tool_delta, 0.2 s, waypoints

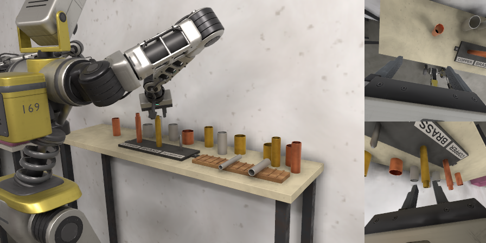R -103 255 1243, -1 69 72, -99 10 -11, 37. L -412 202 1410, 11 98 14, 78 0 -62, 110. Base. Camera 393, -1 22 97, 100 4 0

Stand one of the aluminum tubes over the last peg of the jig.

R503491485499504482497 L500500500 B500500500
